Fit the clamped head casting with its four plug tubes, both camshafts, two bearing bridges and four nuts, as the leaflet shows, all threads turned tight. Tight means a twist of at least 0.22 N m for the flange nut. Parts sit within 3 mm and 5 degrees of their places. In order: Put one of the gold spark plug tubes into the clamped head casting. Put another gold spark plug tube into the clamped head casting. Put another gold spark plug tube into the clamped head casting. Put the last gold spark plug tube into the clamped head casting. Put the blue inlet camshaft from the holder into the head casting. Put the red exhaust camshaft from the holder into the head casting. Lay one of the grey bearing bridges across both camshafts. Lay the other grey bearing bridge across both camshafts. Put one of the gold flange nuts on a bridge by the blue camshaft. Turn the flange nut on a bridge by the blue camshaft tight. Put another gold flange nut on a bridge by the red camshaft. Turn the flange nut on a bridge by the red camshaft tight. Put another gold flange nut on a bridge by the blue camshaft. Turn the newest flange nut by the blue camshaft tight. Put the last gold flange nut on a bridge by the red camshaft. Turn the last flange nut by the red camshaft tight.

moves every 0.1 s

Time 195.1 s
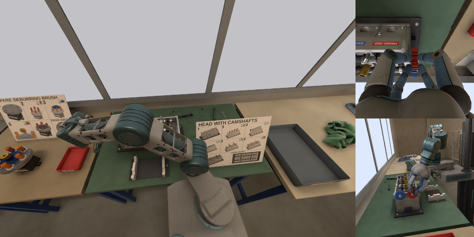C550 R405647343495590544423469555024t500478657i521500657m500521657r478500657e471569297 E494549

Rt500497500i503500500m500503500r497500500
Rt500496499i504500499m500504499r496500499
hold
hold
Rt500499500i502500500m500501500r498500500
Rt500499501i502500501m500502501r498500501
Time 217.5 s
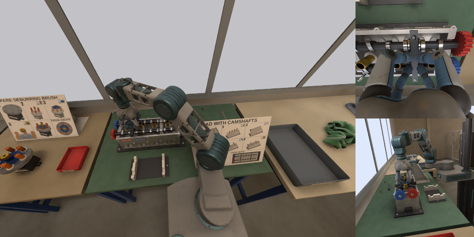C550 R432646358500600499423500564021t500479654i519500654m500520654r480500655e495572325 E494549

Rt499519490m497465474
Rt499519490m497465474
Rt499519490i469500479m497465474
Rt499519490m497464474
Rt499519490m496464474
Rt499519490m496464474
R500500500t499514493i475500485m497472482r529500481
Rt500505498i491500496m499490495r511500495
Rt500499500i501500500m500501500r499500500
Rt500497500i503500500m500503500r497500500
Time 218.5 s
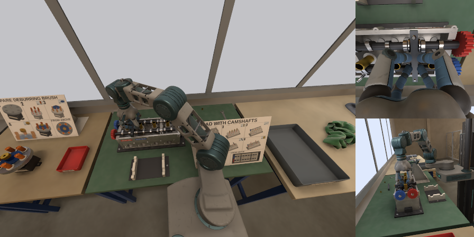C550 R432646359500600500423500564025t500477655i521500655m500522655r479500655e495572325 E494549

Rt500496500i504500500m500504500r496500500
hold
hold
Rm500502500
Rt500501500r499500500
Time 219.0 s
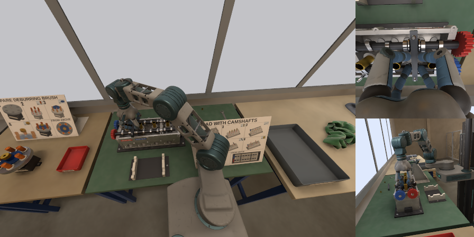C550 R432646359500600500423500564031t500474655i524500655m500524654r476500655e495572325 E494549

hold
R500499500r498500500
R500497500
R500495500t500496501i505500501m500504501r494500501
R500493500t500493502i507500502m500506502r493500502
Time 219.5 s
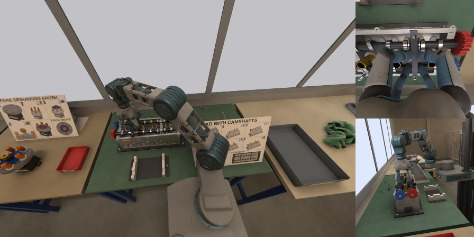C550 R432645359500600500423500564032t500475655i525500655m500526655r474500655e495572325 E494549

R500492500t500492502i508500502m500507502r493500502
R500493500i506500501m500506502
R500494500t500497501i504500501r497500501
hold
Rt500499500
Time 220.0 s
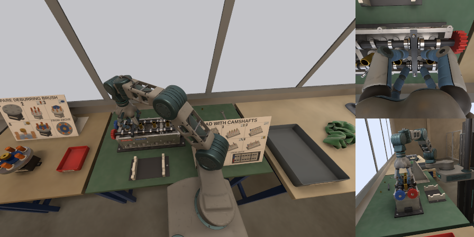C550 R432642359500600499423500564049t500466657i534500657m500534657r466500657e495571325 E494549

Rt500499500i501500500m500501500r499500500
hold
Ri501500500
hold
R501498500
R501488500
R501477500
R504466502502503502500t500507498i490500497m500490497r510500497
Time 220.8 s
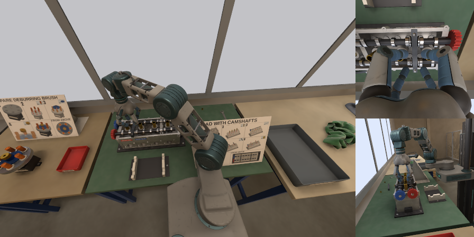C550 R432635359500600500424500565049t500466657i534500657m500534657r466500657e495570324 E494549

R509462505504507504500t500503500i497500500m500497500r503500500
R517471509507510507500t500509497i486500495m500486495r514500495
R524486514509513510500t500498501i502500501m500502501r498500501
R532496518510516511500t500498501
R537500521510518511500m500507503
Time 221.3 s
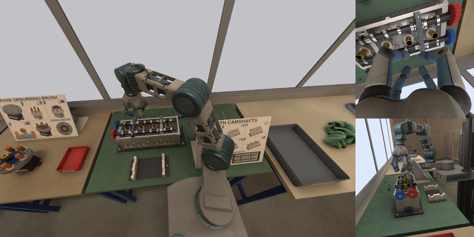C550 R442625365486598514440480577039t500470657i528500656m500528656r472500656e512560318 E494549

R540504524508519510500
R543508526505520508500r498500501e538496495
R544511528502520505500
R544513528500519503500
R542515528499519502500
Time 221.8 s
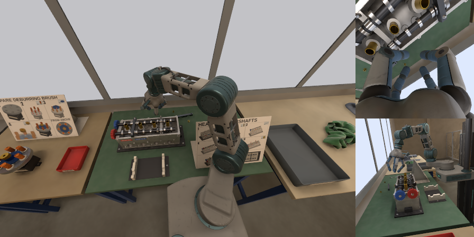C550 R467630382483594529478468592044t500469657i531500657m500532657r468500657e531557316 E494549

R542517528498519502500
R542518528498518503500
R541520527499518503500
R541521526498518502500
R540522526497517501500
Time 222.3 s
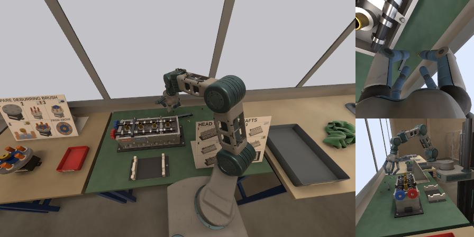C550 R487640395488595530509471595044t500469657i531500657m500532657r468500658e538559321 E494549

R539525527493517500500
R537527527490517500500
R534530526488516499500
R532531523486515498500
R526530519487513498500e499529536
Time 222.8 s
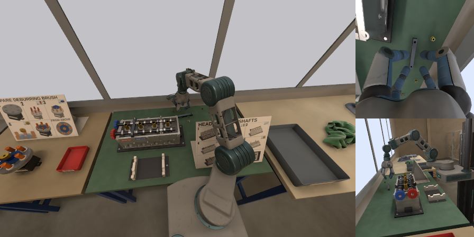C550 R508657410498599511541491591044t500469657i531500657m500532657r468500658e538569338 E494549

R520528514489511498500
R513524509493508499500
R507520506496505500500
R503515503498503500500
R502509501499502500500
